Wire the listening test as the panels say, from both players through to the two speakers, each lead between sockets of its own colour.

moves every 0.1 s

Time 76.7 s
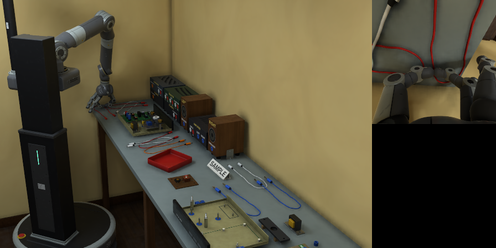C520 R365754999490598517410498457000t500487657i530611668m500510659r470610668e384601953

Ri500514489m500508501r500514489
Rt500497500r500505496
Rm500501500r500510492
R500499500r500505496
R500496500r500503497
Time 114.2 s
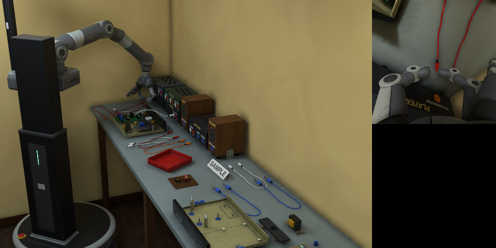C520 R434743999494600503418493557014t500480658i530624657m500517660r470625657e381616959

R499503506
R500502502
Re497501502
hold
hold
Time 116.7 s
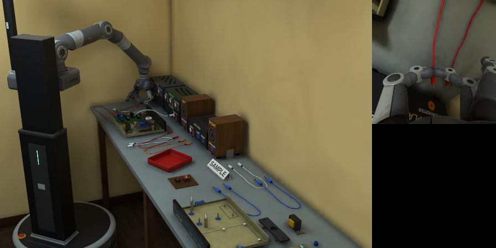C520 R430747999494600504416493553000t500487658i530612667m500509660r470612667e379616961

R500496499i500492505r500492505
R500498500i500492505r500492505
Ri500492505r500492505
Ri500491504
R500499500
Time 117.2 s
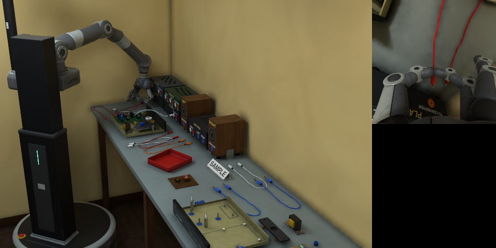C520 R430746999494600503416493553000t500487658i530599674m500509660r470600674e379615961

R500492500
R501482500i500498501
R502466501500503500500
R503452501500506500500
R505438503500509500500e488461494
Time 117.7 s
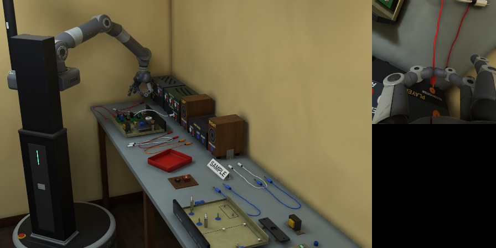C520 R431732999495600504418493557000t500487658i530595676m500508660r470599675e377604959

R506430504500512500500e486462494
R507427505500513500500e487465493
R507427505500513500500e488468492
R508427505500513500500e489471491
R508427504501513499500e489472489
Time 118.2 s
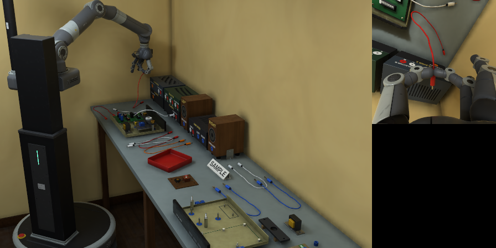C520 R435693999497600507434493575000t500487658i530594676m500508660r470599675e370585954

R507427505503513498500e488471487
R507427504505513497500e486470486
R507427504506514496500
R507428504507514496500
R506428504507512496500
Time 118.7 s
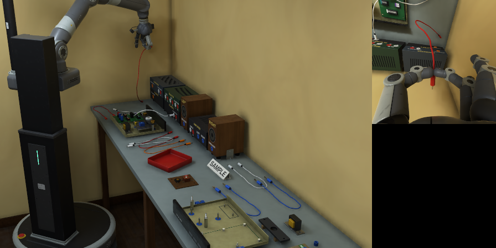C520 R439652999506598517455488588000t500487658i530594676m500508660r470599675e362568946

R506429502506510497500
R503432501504506498500
R500438501503502498500
R497451500502501499500
R494466498
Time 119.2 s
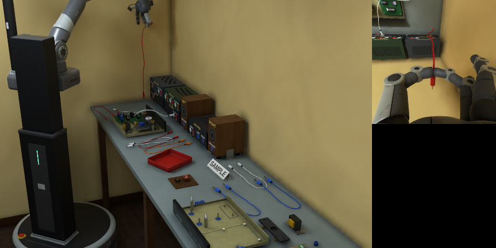C520 R440617999512596524463482591000t500487658i530594676m500508660r470599675e360560940

R491482498
R488494499e490495499
R487500498499499501500e490496500
R486500498498499502500
R487500498498500502500
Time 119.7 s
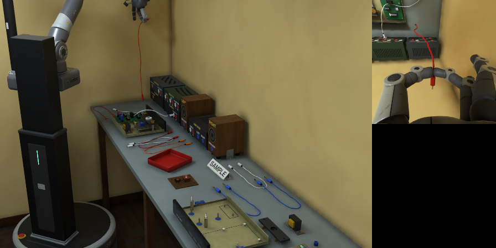C520 R433613999511597523463483591000t500487658i530594676m500508660r470599675e356558938

R487501498498500502500
R487500498497499503500
R487499498496499503500
R487500498496500503500
R487502498496500503500
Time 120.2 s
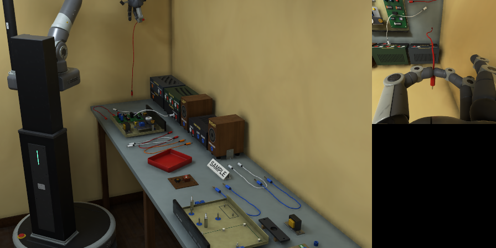C520 R426613999507598517463486592000t500487658i530594676m500508660r470599675e354557939

R488505498497499503500
R490511498496499503500
R494524495496500503500
R499539492496500503500
R505551485496500503500
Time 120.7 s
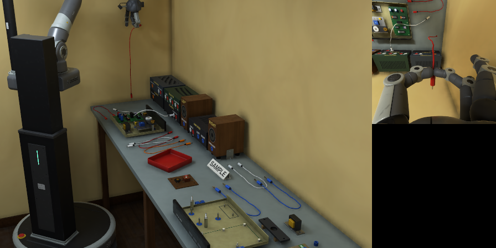C520 R422623999501599510463491592000t500487658i530594676m500508660r470599675e353558940

R512557477497500503500
R516558471500499502500e505499497
R517556467502499502500e506497494
R518553464505500502500e511496490
R520551461508500502500e516496486
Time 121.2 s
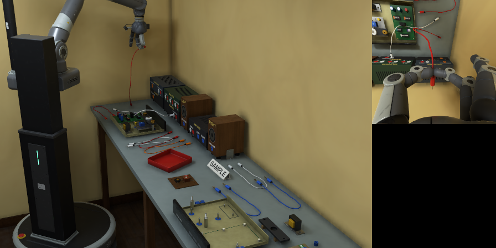C520 R430655999496599511463488592000t500487658i530594676m500508660r470599675e357558938

R522550459510500502500
R522549458511500503500
R522548458512499503500
R524548457512499503500
R524548456512500503500
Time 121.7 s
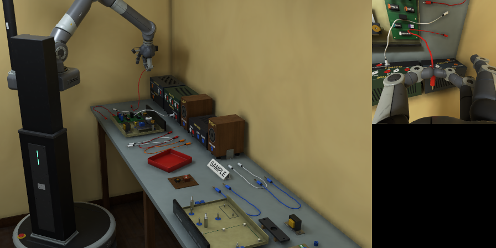C520 R442682981490595531463468587000t500487658i530594676m500508660r470599675e374560928

R524547456512500503500e546521476
R525547457512500503500
R525547457512500503500
R526548457511500503500
R526548458509501502500
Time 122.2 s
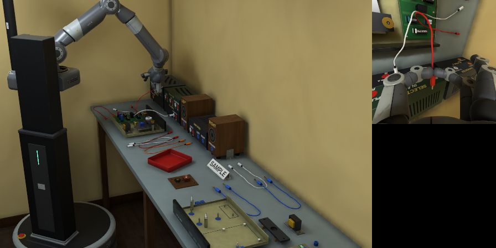C520 R456709957484585550466448578000t500488658i530594676m500508660r470599675e401576912

R525549460507501502500
R524549462505500501500
R523549467503500500500e528549470
R522547472e521547476
R517539481
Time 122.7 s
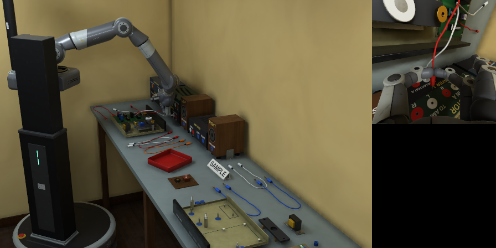C520 R469735938482580557467440573000t500487658i530594676m500508660r470599675e419604896

R512531490
R508521497
R504513499
R502506500
R501503500
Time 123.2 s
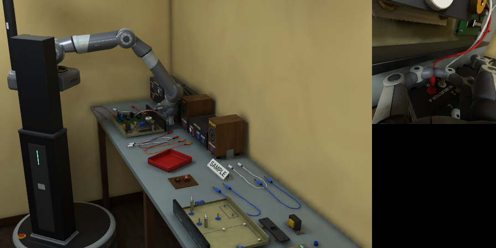C520 R473746935482580557467441573000t500487658i530594676m500508660r470599675e422615894

hold
R500500500
hold
hold
R500500501t500506497m500491495
R501500502t500505498m500492496
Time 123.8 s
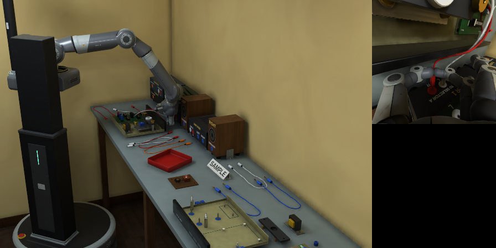C520 R473747936483580557467441574000t500488658i530594676m500508660r470599675e422615894

R502500502499500500500t500504498m500493496
R503501502m500494497
R504501503i500501500r500500499
R504501503t500503498i500502499m500495497r500501499
R502500501i500503499
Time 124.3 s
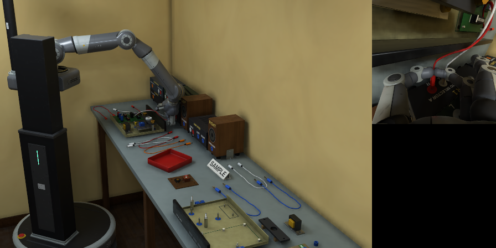C520 R475747937482581556467442574000t500488658i530596676m500508660r470599675e422617896

R502497499501500499500i500504498r500501499
R502495498501501498500i500505498r500502499
R503494498501501497500i500505498r500502498
R502494498501501497500i500504498m500495498r500503498
R503494498501501498500i500503498r500503498
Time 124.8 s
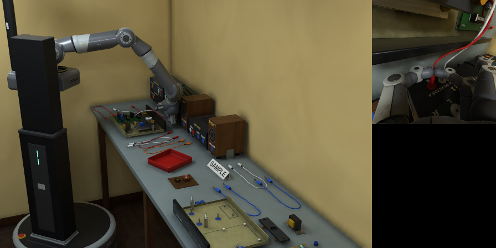C520 R476745936486581558466442574000t500487658i530602673m500508660r470602673e421614894

R503495498501501498500t500503498e501495490
R503496499502501497500i500502499r500502499e500493486
R504497500502502497500e501496488
R505499501501501498500
R506499503
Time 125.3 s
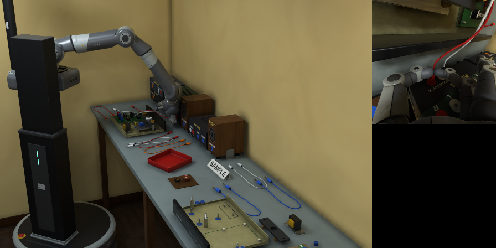C520 R477744936490580559465441573000t500486659i530605672m500509661r470604672e422612889

R507499503
R507498502
R508498503
R509498503
R510498503
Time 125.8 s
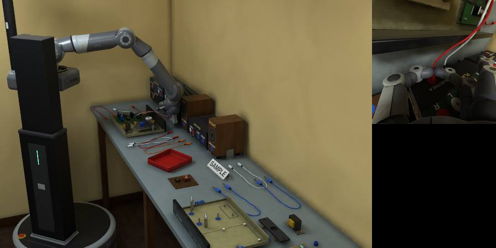C520 R479744936490580559465441573000t500486659i530604672m500509661r470604672e422614890

R512497504
R514496505
R516496505
R518495506
R502502501500500500500
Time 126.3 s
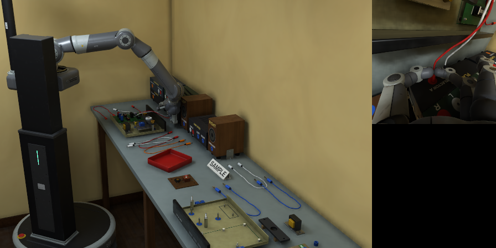C520 R479744936489580559466441573000t500487658i530604672m500509661r470604671e422615890

hold
hold
hold
R502500501
hold
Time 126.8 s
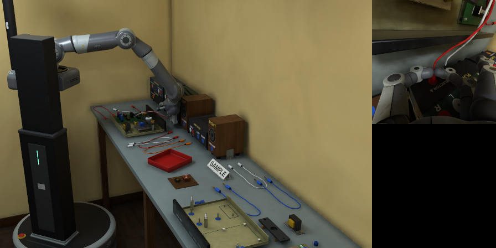C520 R479745936489580559466441573000t500487658i530604672m500509661r470604671e422615890

Ri500501499m500495497r500501500
R500500500t500501499i500505497m500497498r500504498
R498500499t500497500i500513491m500503499r500506497
R497500499t500494500i500516489m500508499r500517488
R497500499t500493500i500514489m500508500
R497497499499499500500t500495500i500509492r500513490
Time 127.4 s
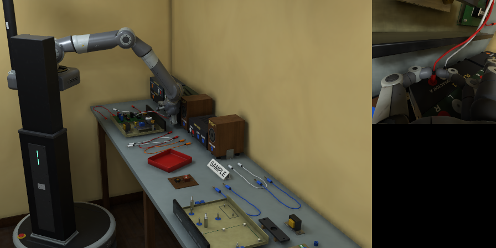C520 R478745936489580559466441573009t500483658i530620661m500515660r470619662e422614890

R496493499499497500500i500505496
R490484502498492500500e496484501
R482475507495487499500e494473503
R469473516493480498500e491467506
R459476526491474496500e488466515
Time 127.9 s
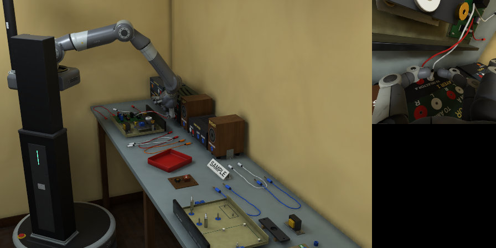C520 R469735939480584550450447569014t500480658i530625657m500517660r470623658e419603891

R454483533491470495500e487471523
R452489537491469495500e486478532
R452495537491468494500e484482538
R453498538492468493500e484487538
R453501539494468493500
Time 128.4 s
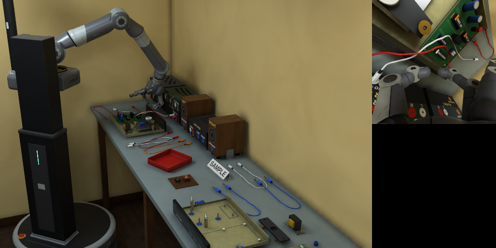C520 R444730957471593521413465535014t500480658i530625657m500517660r470623658e411590907

R453504539495468492500
R454506539496468492500
R454508538497469492500
R454509538498470492500e478499536
R454510538499471492500
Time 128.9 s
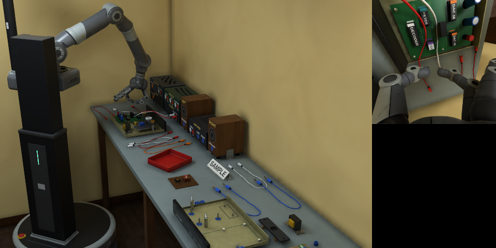C520 R419734977480598500404480480014t500480658i530625657m500517660r470623658e399587929

R453512538500472493500
R453514537501473494500
R456514533502476495500
R461512528502480495500
R470510521501487497500
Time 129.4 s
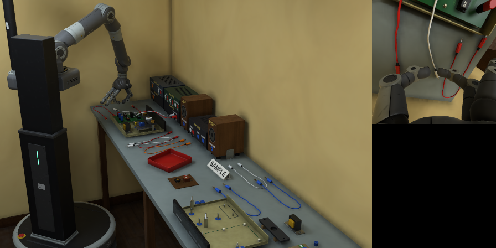C520 R395741996493600495423491437014t500480658i530625657m500517660r470623658e384590947

R477509515501492498500
R487506508501496499500
R493503503
R497501501
hold
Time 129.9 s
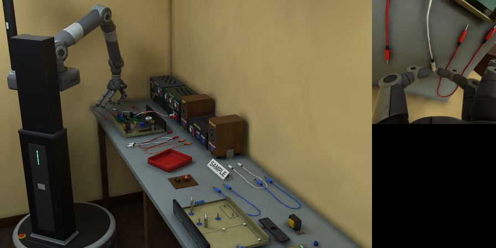C520 R387744999495600495428493431014t500480658i530625657m500517660r470623658e380592952

hold
hold
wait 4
R501502498
R503505497500501500500
R504510496500504500500
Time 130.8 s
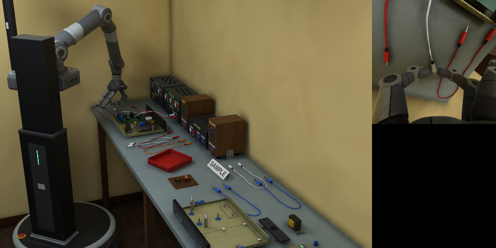C520 R388746999495600495427493432014t500480658i530625657m500517660r470623658e380592952

R503515497500505500500
R502518497500504500500
R502518498t500505500m500496500
R501513499501501500500t500506500m500495500
R501508500m500495500
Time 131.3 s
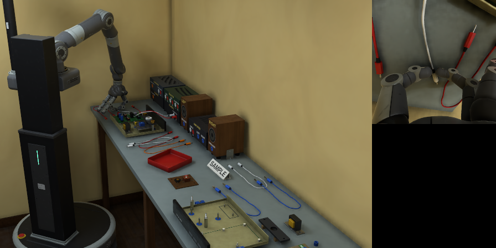C520 R389754999494600496423493436006t500484658i530625657m500514660r470623658e382599954

Rt500504500m500495500
Rt500504500m500495500
Rm500495500
Rt500499500m500494500
R500499500t500502499i500499501m500496498r500501499
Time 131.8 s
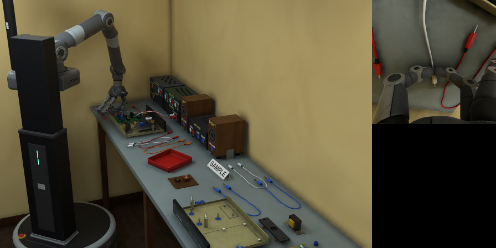C520 R389755998495600496423493436000t500486659i530625657m500509661r470623658e382600954

R500498500t500504498i500497503m500494496r500498502
R500494500i500495504r500496503
R500490500i500494505m500494496r500496504
R500485500t500505497i500495504m500493496r500496503
R500483499i500492506r500497502e495486498
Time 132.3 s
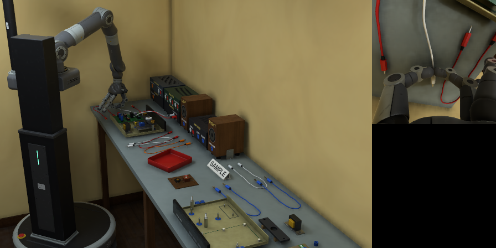C520 R389749999495600496423494436000t500487658i530618663m500509661r470617664e382596952

R499486499t500505497i500492506m500492495r500496503e495489499
R499491500t500506497i500492506m500491495r500493505
Rt500506496i500493505m500490494r500492505
R501499500
Rt500507496i500496502m500489493r500493504
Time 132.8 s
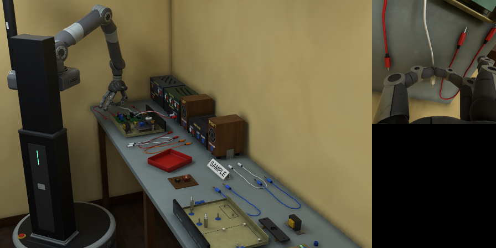C520 R389746998495600496423493436000t500488658i530607670m500509660r470607670e380592952

Ri500497502r500492505
R500499500i500496502m500488493r500492505
R501495499500501500500i500495502r500494503
R503488497499502500500i500497502
R507475493499505500500i500496502
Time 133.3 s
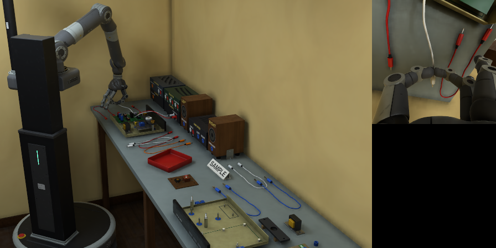C520 R390742998495600495422493438000t500488658i530602673m500509660r470598675e380590951

R511462490499509501500i500495502r500497501
R516449487499513502500i500498501r500496501
R519442484498518502500i500498501r500497501
R523441483497522503500i500497501
R526444483497524504500i500498501
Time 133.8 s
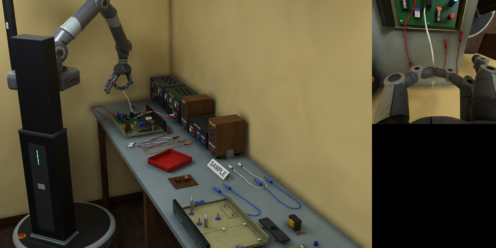C520 R400713990490599495407489466000t500488658i530596676m500509660r470595676e380571936

R532450482497528504500i500498501
R537457481497531504500
R542469480498534505500
R546484479499536506500e514502486
R549502479500536506500
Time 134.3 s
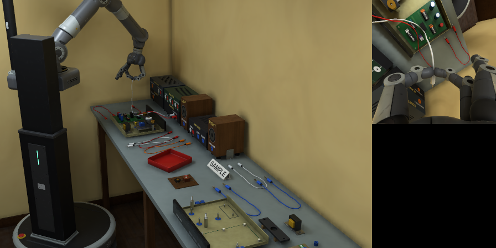C520 R422696979480598502406480528000t500488658i530596676m500509660r470595676e383564923

R549516480500536505500
R547527479501534504500
R546532478502532504500
R545537476502529503500
R544538475502526502500
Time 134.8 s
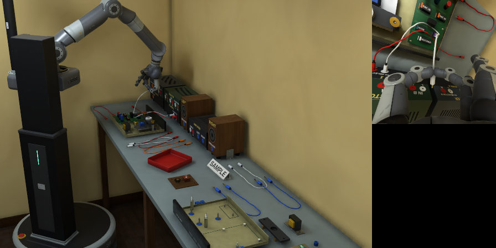C520 R448713967477596517441472576000t500488658i530596676m500508660r470595676e400578918

R540535476502521501500
R534530478502516500500
R526522482502511500500
R518515487501507500500
R511509492
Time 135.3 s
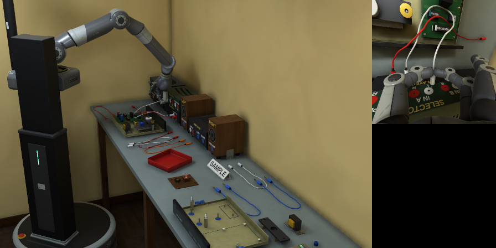C520 R463725958480595525461469587000t500488658i530595676m500508660r470595676e410592912

R505505496500501499500
hold
R501500499
hold
hold
hold
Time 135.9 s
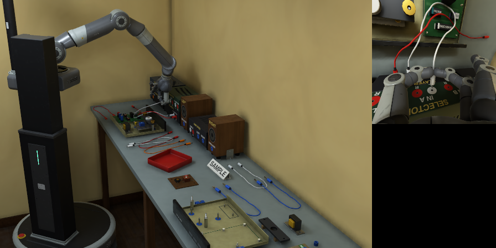C520 R464726957481595525462470587000t500488658i530595676m500508660r470595676e411593911

R501500501t500506497m500491495
R502500501t500505497m500492495
R503500501501499499500t500504497m500493496
R503500501t500504498
R503500501i500500499m500494497r500501500
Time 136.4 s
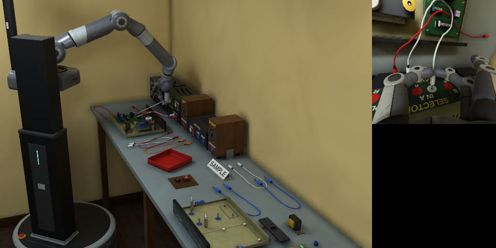C520 R466726958482595525460469587000t500488658i530595676m500508661r470595676e411594911

R503501502i500502499r500503499
R504501502t500503498i500504498m500495497r500504498
R504501502i500505498r500504498
R502499501502501496500i500504498r500504498
R502497501503502492500i500504498r500504498
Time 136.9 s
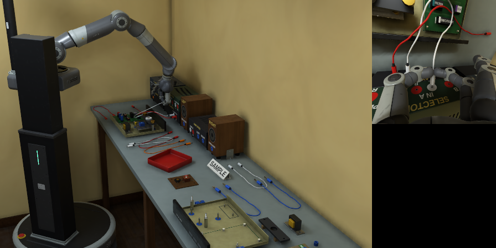C520 R467727958485595527460469586000t500487658i530600674m500508661r470600674e412594910

R502495500504502491500i500503498r500504498
R502495501505502491500i500503498
R503497501505503491500r500502499
R503498501504502491500i500502499r500502499
R504498501502501494500
